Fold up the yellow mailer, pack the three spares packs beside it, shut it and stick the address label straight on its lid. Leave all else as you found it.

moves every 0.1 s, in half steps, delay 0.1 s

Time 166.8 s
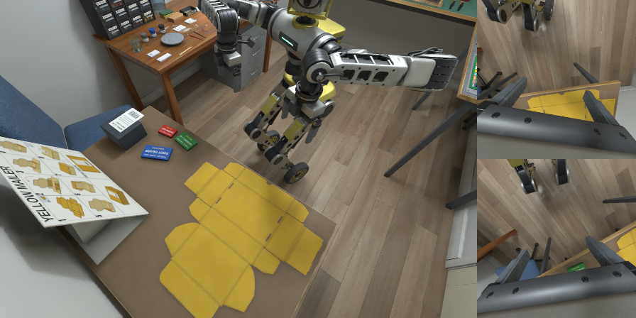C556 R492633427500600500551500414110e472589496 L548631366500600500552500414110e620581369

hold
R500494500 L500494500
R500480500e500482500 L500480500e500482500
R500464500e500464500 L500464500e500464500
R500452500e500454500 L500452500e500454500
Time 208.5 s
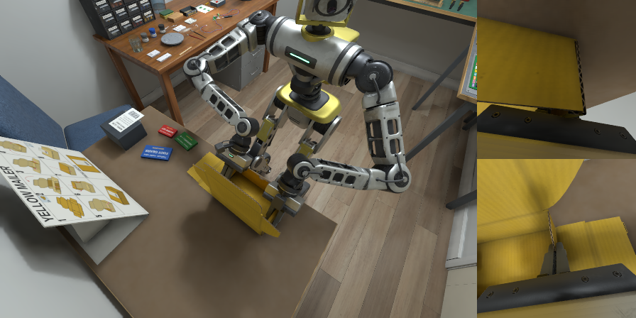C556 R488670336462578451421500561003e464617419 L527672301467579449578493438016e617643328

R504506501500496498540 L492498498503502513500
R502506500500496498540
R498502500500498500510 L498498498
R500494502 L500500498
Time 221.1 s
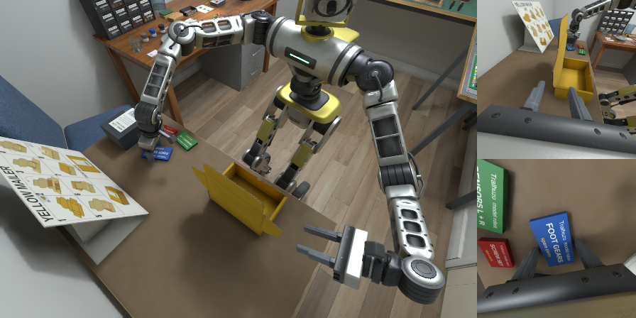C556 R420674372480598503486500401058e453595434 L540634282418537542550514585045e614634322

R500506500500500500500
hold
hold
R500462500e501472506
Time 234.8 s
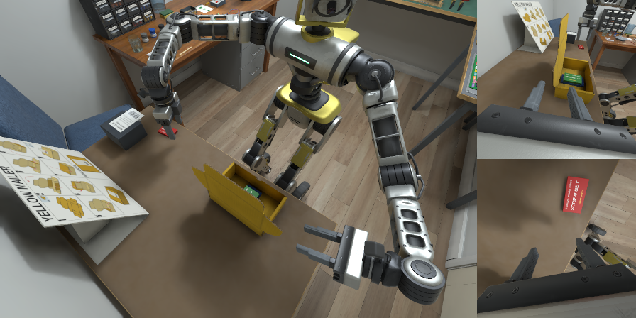C556 R441653385509600495516503599074e447597457 L540634282418537542550514585045e614634322

R414506582498550479500
R446502552498532487500
R482502519
R500500500
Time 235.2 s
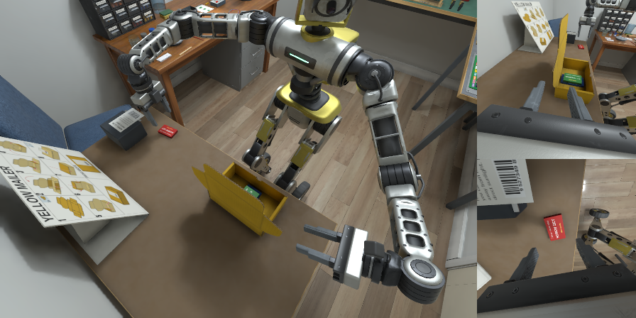C556 R427654400519598490544500590074e447600470 L540634282418537542550514585045e614634322

hold
hold
hold
R504542499e500506500
R507584497500502500491
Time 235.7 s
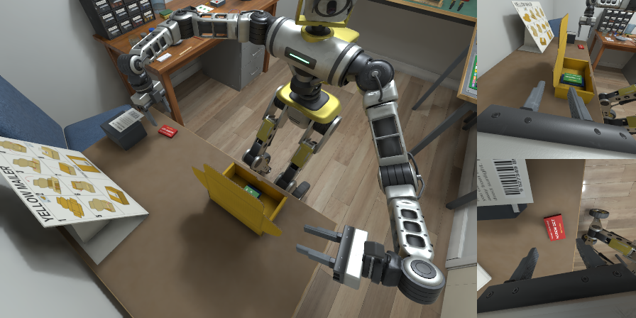C556 R427655399518598490544500590074e447600470 L540634282418537542550514585045e614634322

R507592497
R504572499500500500490
R502544500
R500520500500500500486
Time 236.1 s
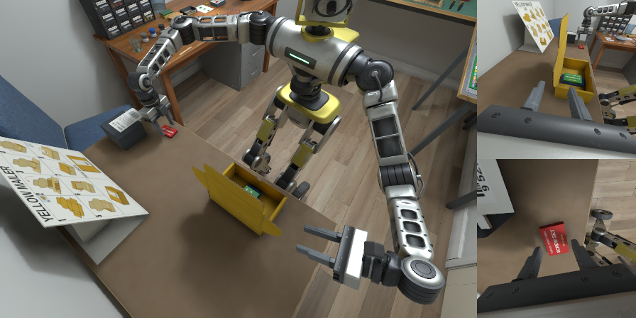C556 R428671399519598491545500589057e447605469 L540634282418537542550514585045e614634322

R500508500
R500504500500500500497
hold
hold
R500462500
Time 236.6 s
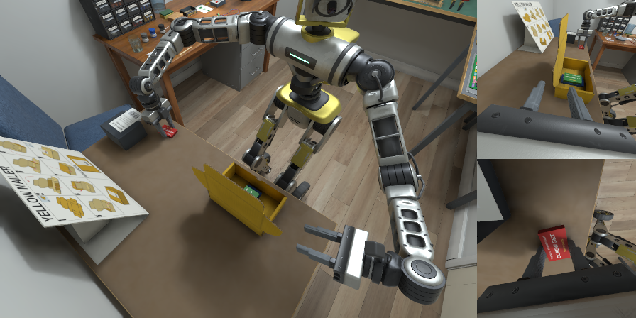C556 R428674399519598491545500590044e447606469 L540634282418537542550514585045e614634322

R500424500
R500436500
R500478500
hold
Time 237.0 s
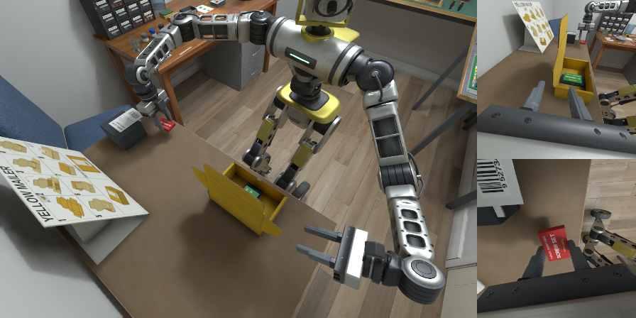C556 R428663399519598491545500590044e447602470 L540634282418537542550514585045e614634322

R500500500
R507498497500494500500
R531486478500460502500
R558474455502424502500
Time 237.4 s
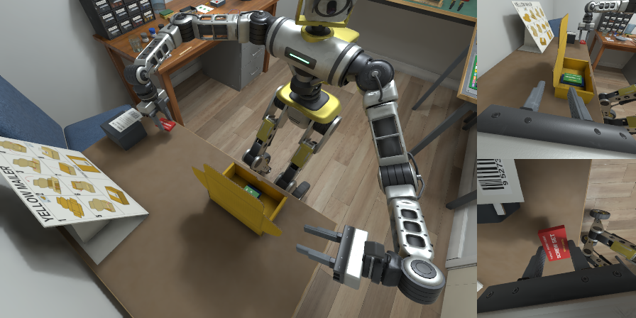C556 R429663399519598492540500592044e447602470 L540634282418537542550514585045e614634322

R572470447502406502500
R572472449498402502500
R567474452496402501500e504484442
R567476452494404499500e508484440
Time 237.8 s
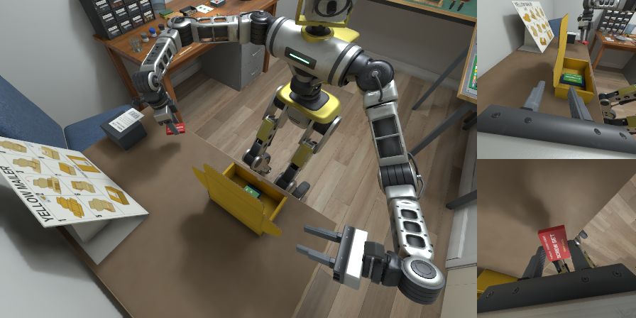C556 R446656386518598506463501593044e447599454 L540634282418537542550514585045e614634322

R567476450494404499500
R565478452494404499500
R563478452494404499500
R563480452495404497500
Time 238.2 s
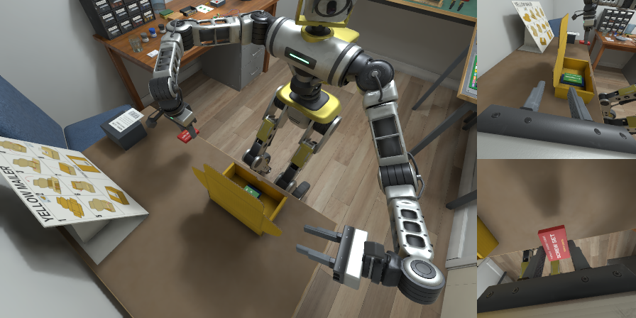C556 R460651376511598513411504545044e450597441 L540634282418537542550514585045e614634322

R563480450495402497500
R563480450495402497500
R563480450495404497500
R562482447496404497500
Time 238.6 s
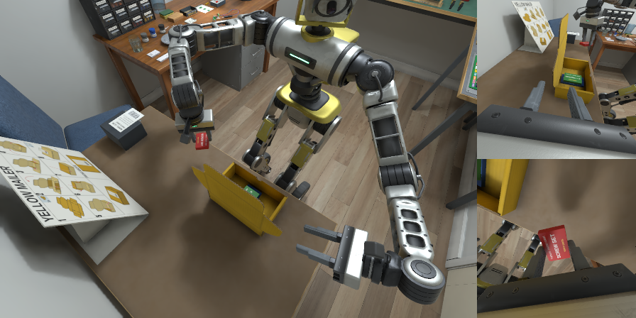C556 R472647366504599515402507482044e455595430 L540634282418537542550514585045e614634322

R563482443496404499500
R563484441496404501500
R563486439498402502500
R562488435498402502500
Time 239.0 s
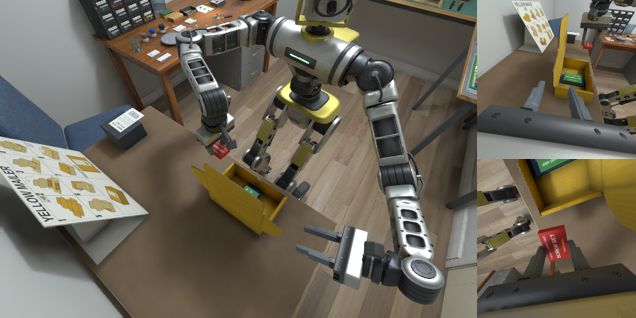C556 R486644354494599512438506421044e464593417 L540634282418537542550514585045e614634322

R561490433497402504500
R559494428497404505500
R556502424495404505500
R552512423495402505500
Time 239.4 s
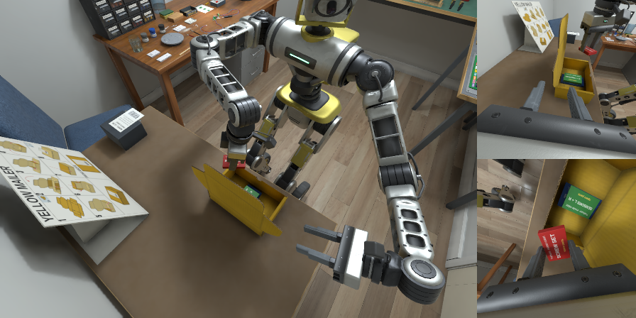C556 R499642339485599503506504400044e476591405 L540634282418537542550514585045e614634322

R544532423493402507500
R534554425493406505500
R514582444493426503500
R499598465494452501500
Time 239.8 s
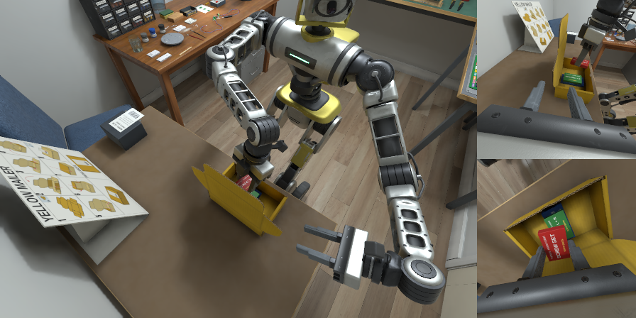C556 R508653322485598486573501431044e489597396 L540634282418537542550514585045e614634322

R491588482496476499500
R492564490500492500517
R497532495
hold
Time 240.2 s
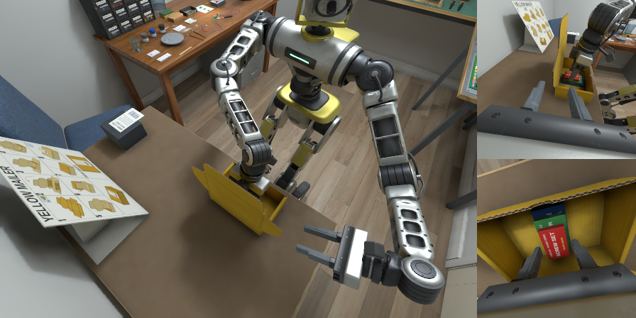C556 R507667319487598484580501440061e490604396 L540634282418537542550514585045e614634322

R498498500
hold
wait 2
R504448511496504497500
R508400522491510494500
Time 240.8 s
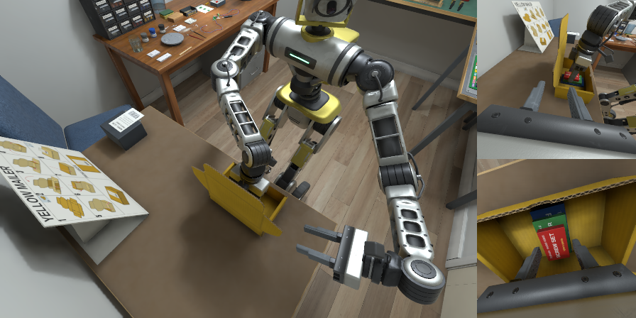C556 R507666319487598484580500439061e491605396 L540634282418537542550514585045e614634322

R506392542482528488500
R506410558475544483500
R508412569473558474500
R513406574473566464500
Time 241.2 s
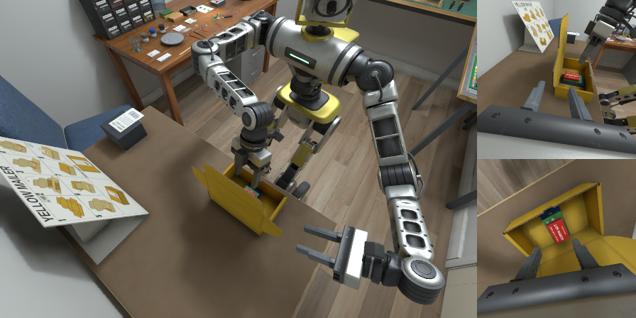C556 R509641331493595469557478420061e472592408 L540634282418537543550514585045e614634322

R517404579479568455500
R522408584486566446500
R525412589494560440500
R524420593499552434500
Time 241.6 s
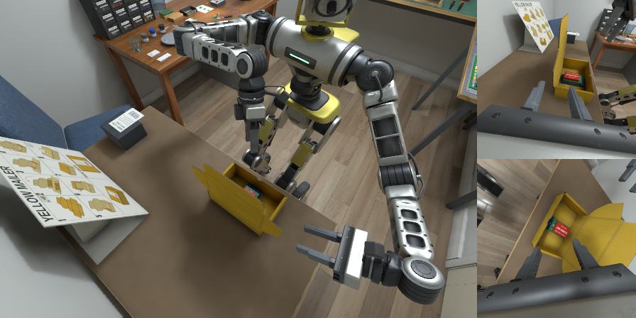C556 R513623346507591458509458410061e462589419 L540634282418537543550514585045e614634322

R518444571502536449500
R510476533503516476500
hold
hold
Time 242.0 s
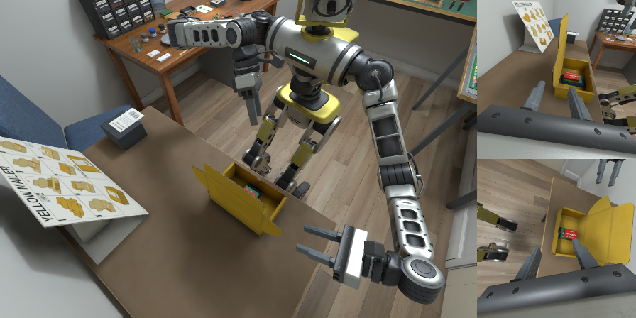C556 R516614358523586455477460411061e455590431 L540634282418537542550514585045e614634322

hold
B505500504
B518500512
B534501523
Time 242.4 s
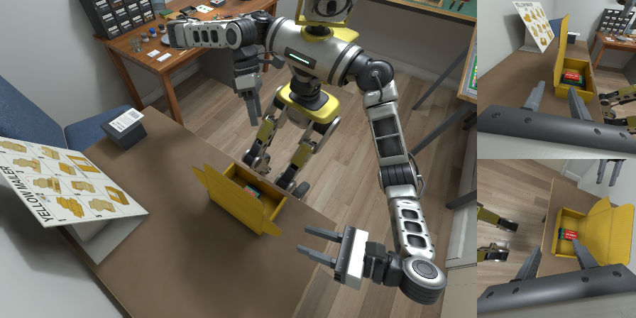C556 R515614356523586455479460411061e453590427 L541634280417537541549515586045e614634321

L499504496 B546501531
B551501534
B547501532
B537501525
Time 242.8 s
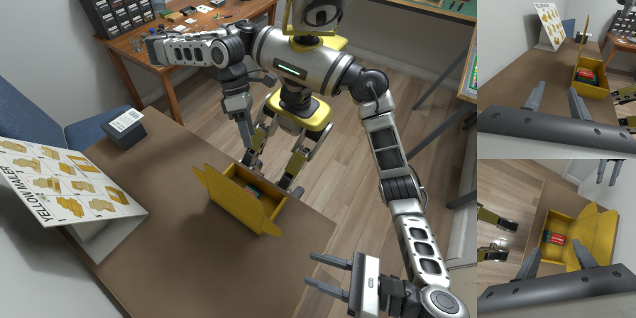C556 R509614335528587458487460409061e441590400 L542634262413537533541514590045e611634310

B521501514
L500496502
L499496504 B499500501
B499500501
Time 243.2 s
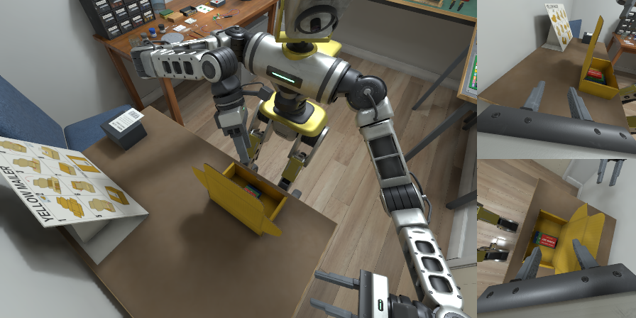C556 R508614329529587459490460409061e438590393 L543634257413537531538514591045e610634306

hold
hold
hold
L500500500
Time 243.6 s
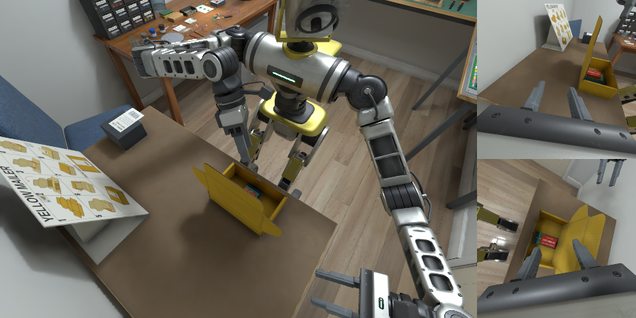C556 R508614329529587459490460409061e438590393 L543634257412537531538514591045e611634307

R500510500e500510500 L500510500e500510500
R500526500e500526500 L500526500e500526500
R500540500e500538500 L500538500e500538500
R500542500e500542500 L500542500e500542500
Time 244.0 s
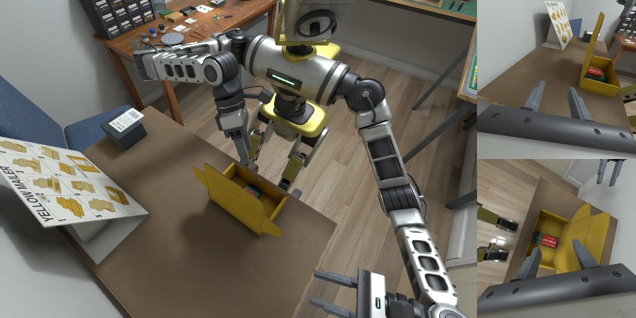C556 R508618329529587459490460409061e438593393 L543638257412537531538514591045e611636307

R500536500e500538500 L500536500e500538500
R500522500e500524500 L500522500e500524500
hold
L500500500
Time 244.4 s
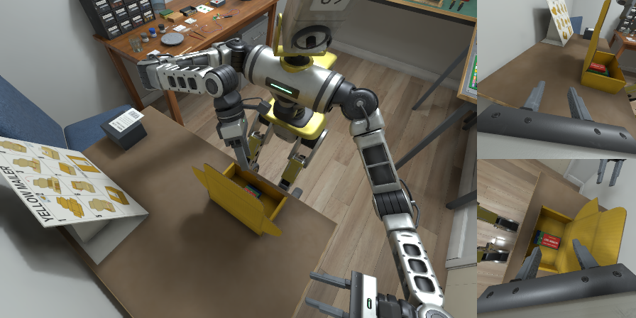C556 R508624329529587459490460409061e438600393 L543644257412537531538514591045e611644307

hold
hold
hold
R450490523507526477493 L479482531498488518500
R397482542513550456485 L459462559500482531500
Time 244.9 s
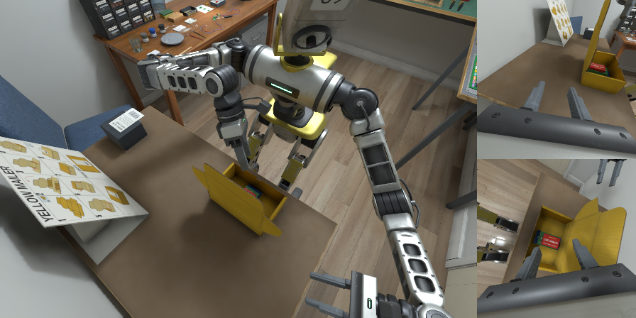C556 R508624329530586459488461409061e438600393 L543644257411536529537515592045e611644307

R372478535517556446500 L439458567510498512500
R378482506521546447489 L424466554520522490500
R405502456523528448500 L417486548524544480500
R436520426520512451500 L423498550524552480500
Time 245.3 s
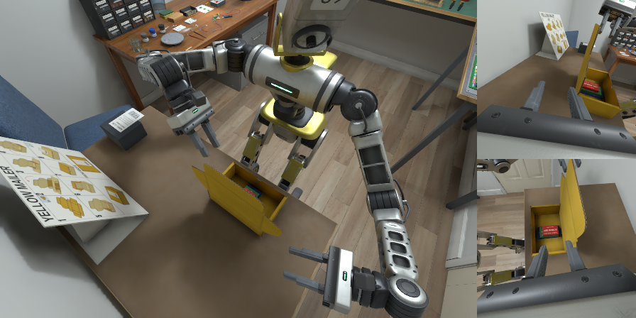C556 R482620333546577457444487418035e427608414 L528636271412529537541508591045e610650311

R471522443512504470500 L452502533517536487500
R492508478
hold
hold
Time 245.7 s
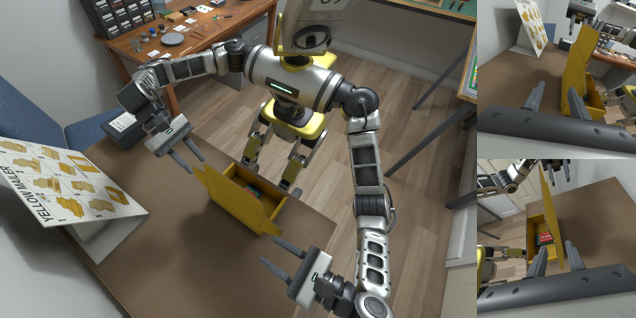C556 R476623324559571461441505420035e429614410 L520636276424531558559495580045e595644304

R500502500
hold
L500500500
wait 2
R525526489
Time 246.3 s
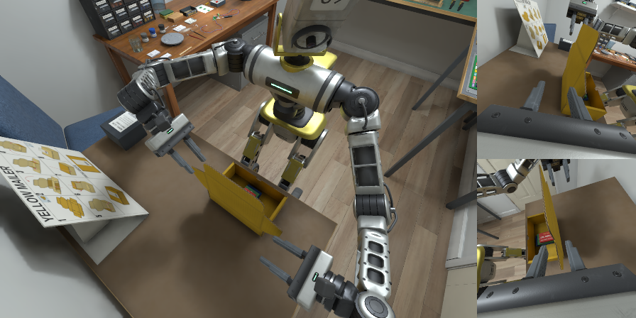C556 R476623324558571461441504420035e429614410 L520636276424531557559496581045e596644304

R546554475
R554564466500502500500
R545554468498502500465 L501500504
R528532481 L505502527500502500500
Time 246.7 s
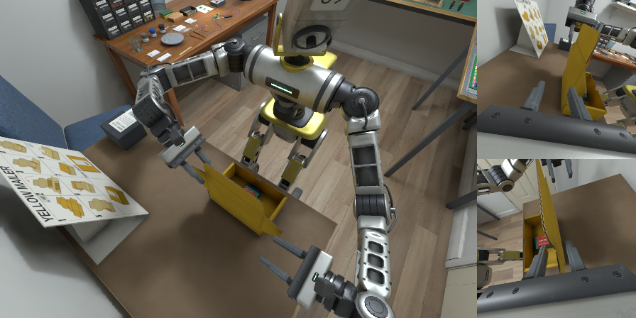C556 R484632319558571460440504420035e431618406 L520636276424531557559496581045e596644304

R509512494 L510504549
L510504561
L504500562
L482500558
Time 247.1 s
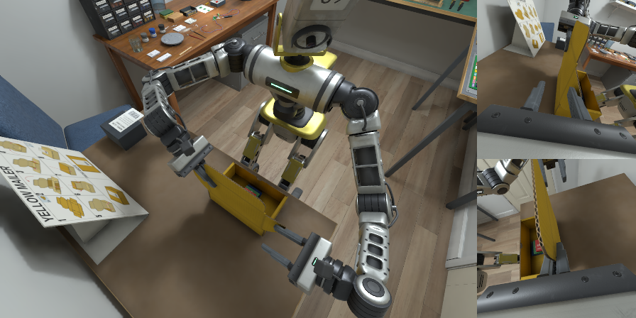C556 R487636317558571460441503420003e432620404 L522637285424531557559496580045e601649308

L461500551500502500488
L450504545
L445508542500500502477
L445512540
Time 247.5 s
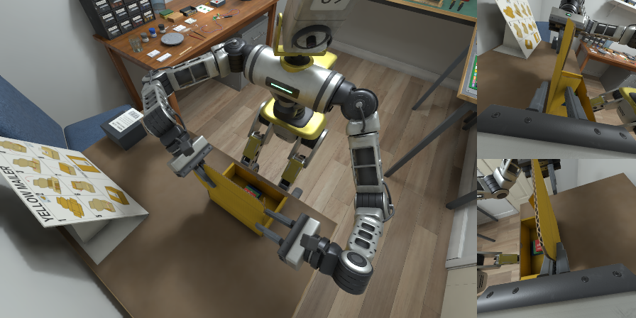C556 R487636317558570459439503421003e432620404 L515637297425531558560496580023e600654311

L451516539
L472512525
hold
hold
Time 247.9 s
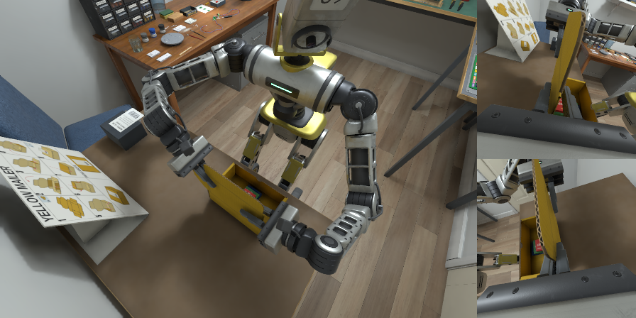C556 R487636317558570459439503420003e432620404 L507640304425531558560496580023e598656312

L498500498500498500478
hold
hold
hold
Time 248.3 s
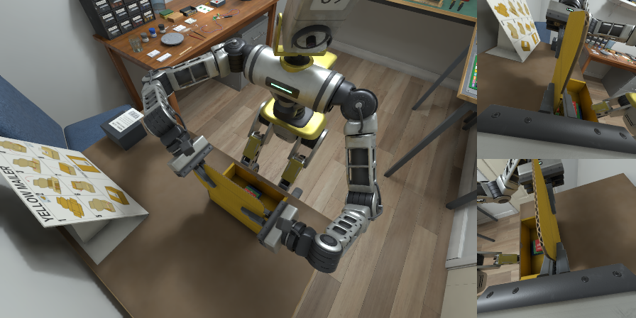C556 R487636317558570459440503420003e432620404 L507640304424531558560496580010e598656312

hold
hold
R502504500502500500532
hold
R500500500
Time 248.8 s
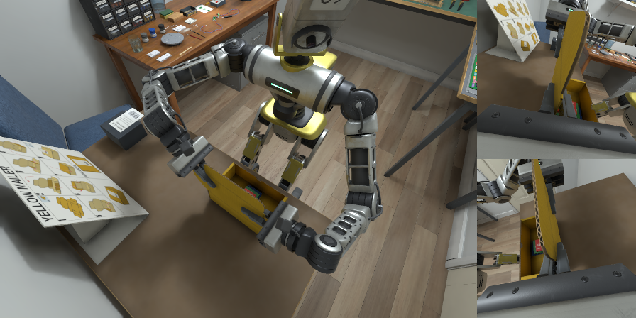C556 R487636317558571460440504420031e432620404 L507640303424530558560496580010e598656312

hold
R486492509
R464484525
R451488539
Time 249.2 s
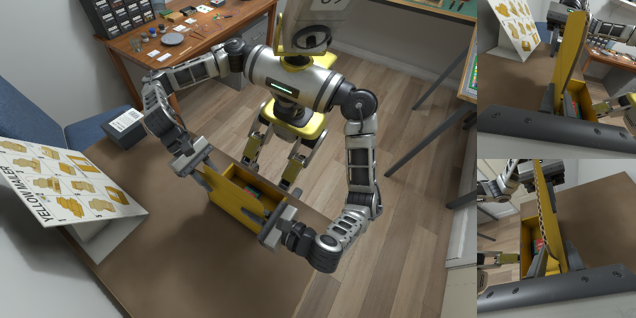C556 R485635319558571460440504420035e431619407 L507640303424530558559496580010e598656312

R450506543
R460518547
R472520549
R496514548
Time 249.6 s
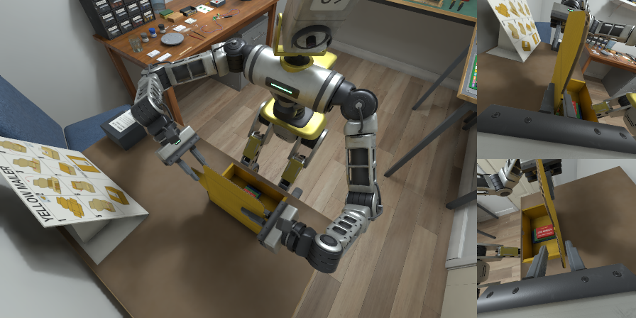C556 R476636327558571460440504420035e428620415 L507640303424530558559496580010e598656313

R530506541
R551500523500498500490e496494511
R553498499
R537496477502498498474
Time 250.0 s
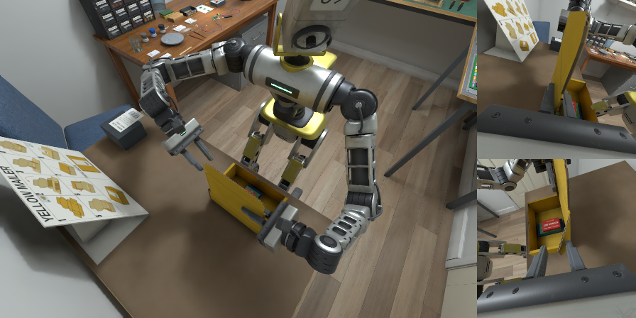C556 R481638335558571459440503420025e427620421 L507640304425531559561497579010e597657312

R509494465
R496496471 L502502509493502505500
R501498494 L509502518481504512500
R513504515498500502500 L514504523471504521500
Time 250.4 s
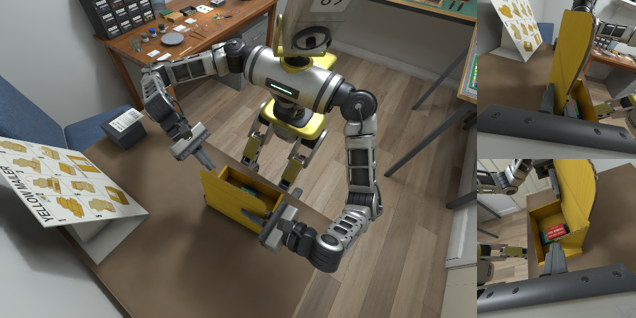C556 R484637330559571460440504420000e428620417 L507640304423531556559501581010e599658313

R521512525 L518506524466502526500
R523520527498500502500 L520510524461500529500
R525526530 L519514526459500532500
R523530529 L519518526456502534500
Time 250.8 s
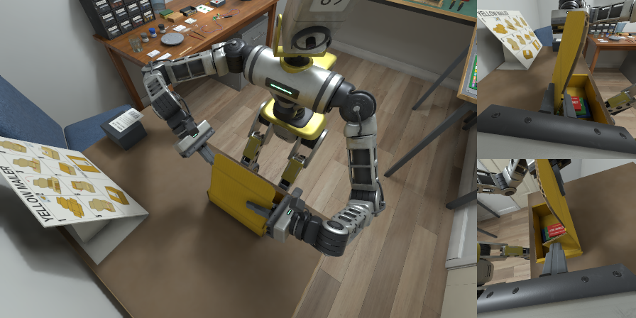C556 R488640336558571459440502420000e427622421 L511641309417529548556534576010e607663321

R521534525498500500500 L517520526456502534500
R520536522 L516522524457500532500
R516536520498500502500 L514524521459500530500
R511534515 L511524517463500529500
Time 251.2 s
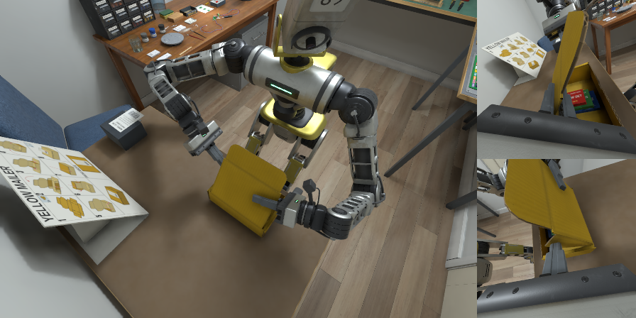C556 R492646341558570459440502420000e427624425 L515645313412524541546564561010e612668329

R510532510 L507522514468500526500
R501504516 L504516509478500518500
R488458528 L501508504490500508500
R493420525499500504500 L500502502
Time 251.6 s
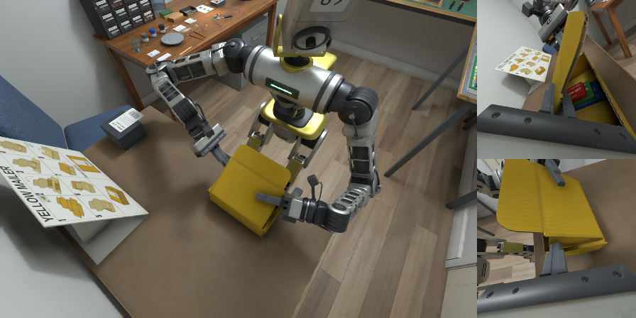C556 R493650345557571458440501420000e426624430 L517649316408517536532584543010e615673339

R513404505500502508500
R544420483502504521500
R566454467502510539500e520422371
R578480457501514553500 Le494502507
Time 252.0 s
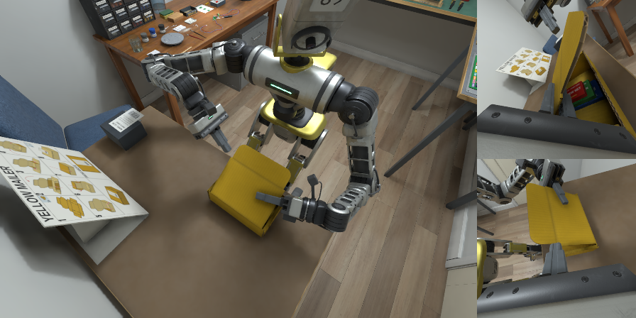C556 R497634346551575457439496421000e426616422 L517649317408517536532585542010e615673340

R581490455499514557500
R580494457501514557500
R582494458501514557500
R566496467499512545500
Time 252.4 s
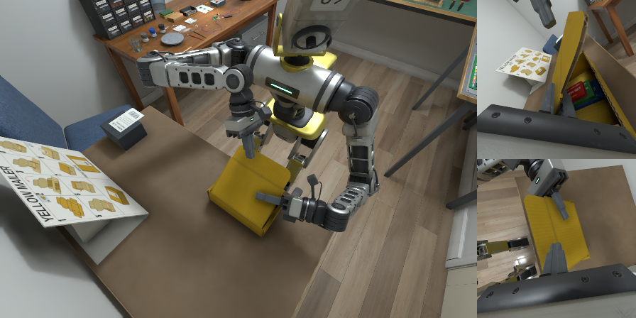C556 R513630336512588455438471427000e442595389 L517649317408517536532585543010e614673340

R533500486500506522500
hold
hold
hold
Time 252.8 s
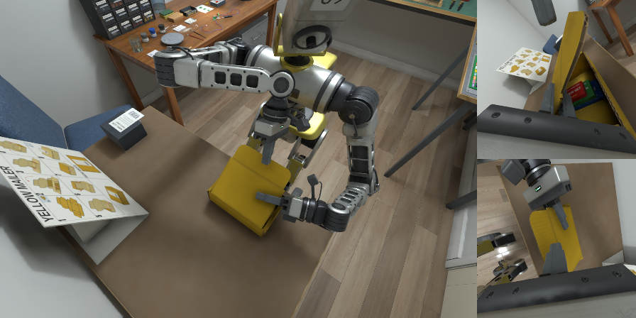C556 R522630332490588455442458431000e458586377 L517649317408517536532585543010e615673340

R506520511
R510540520
R512550521
R509552516
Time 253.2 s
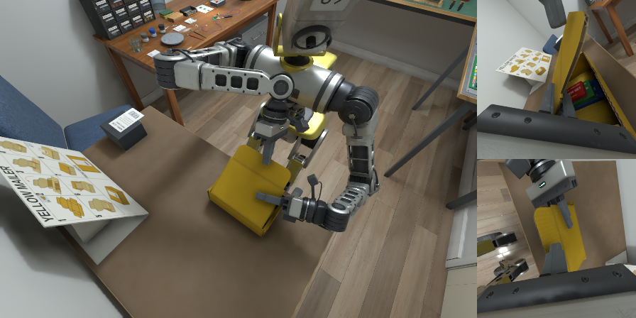C556 R523635335491588454442458430000e458588376 L517649317408517536532585542010e615673340

R503556507
R495558495
R487554483
R480546476
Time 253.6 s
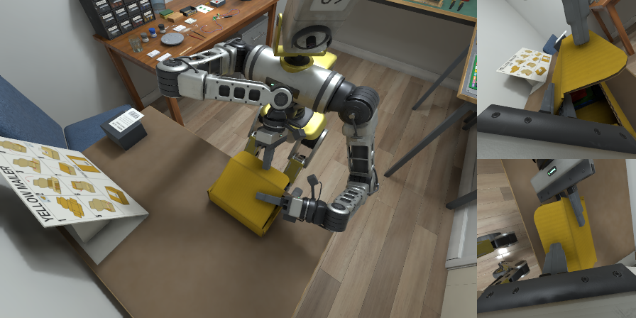C556 R524645336491588454442457431000e458592374 L517650317408517535532585542010e615673341

R477532473
R479522475 L500496500502500500500
R487520485502498500500 L503502505497502505500
R497522495 L505506507490502510500
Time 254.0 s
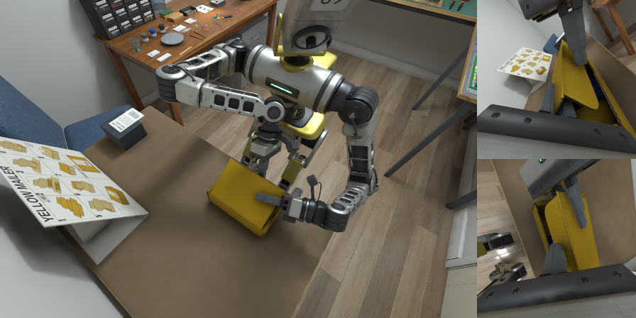C556 R520651331491588454442458430000e456596375 L516650316408517535531585542010e614673341

R502524502500498500500 L506510509487502512500
R503522505 L504510509485502511500
R501518504 L505510507488504510500
R500514502 L503510507490504508500
